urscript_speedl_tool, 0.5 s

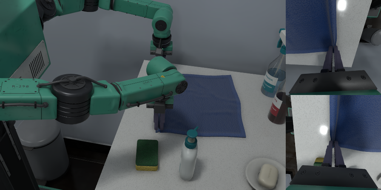R 53 763 699, 1 100 0, 100 -1 -6, 6. L 69 763 986, 1 100 0, -100 1 7, 5. Camera 778, 0 67 75, 100 0 0

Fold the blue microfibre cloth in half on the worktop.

speedl(in_tool([0.002, -0.045, -0.032, 0.00, 0.00, 0.01]), a=5) # right
rq_move(237) # right
speedl(in_tool([-0.001, 0.045, -0.032, 0.00, 0.01, 0.00]), a=5) # left
rq_move(255) # left
